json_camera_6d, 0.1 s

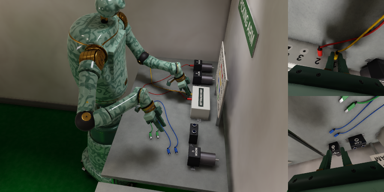R 94 158 1366, 53 77 36, 32 -57 75, 29. L 297 -18 1773, 49 73 46, 17 -60 78, 13. Base. Camera 1932, -1 -79 -62
{"right": {"position": [0.094, 0.158, 1.366], "rotation": [-0.786, 0.281, 0.550, 0.322, -0.574, 0.753], "gripper": 0.029}, "left": {"position": [0.297, -0.018, 1.773], "rotation": [-0.853, 0.308, 0.422, 0.167, -0.605, 0.779], "gripper": 0.013}, "base": [0.000, 0.000, 0.000]}

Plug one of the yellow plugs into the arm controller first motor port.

{"right": {"position": [0.093, 0.157, 1.366], "rotation": [-0.786, 0.282, 0.551, 0.322, -0.574, 0.753], "gripper": 0.029}, "left": {"position": [0.295, -0.018, 1.773], "rotation": [-0.852, 0.308, 0.422, 0.168, -0.604, 0.779], "gripper": 0.000}, "base": [0.000, 0.000, 0.000]}
